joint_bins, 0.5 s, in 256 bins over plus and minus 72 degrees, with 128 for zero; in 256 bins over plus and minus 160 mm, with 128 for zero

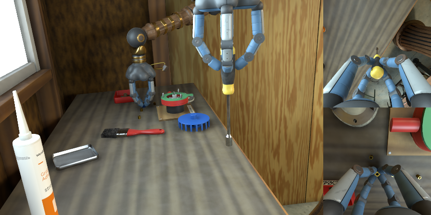R joints 55 67 -97 73 69 -77 -18, 741 -440 969, 0 1 -100, 78 63 1, 11, tips 0 -15 178, 16 0 178, 0 16 178, -15 0 178. L joints 55 100 -98 116 95 -78 127, 617 249 1249, 0 0 -100, -38 -92 0, 26, tips 0 23 177, 22 0 178, 1 -23 178, -21 0 178. Torso joints 565. Base. Camera 863 868 1383, -14 -94 -32, -98 18 -9

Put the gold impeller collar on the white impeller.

129 129 129 130 128 126 129 0 128 128 128 128 128 128 128 128 128 128 128 128 128 128 128 128 128 128 128 15 128 128 128 128 128 128 128 128 128 128 128 128 128 128 128 128
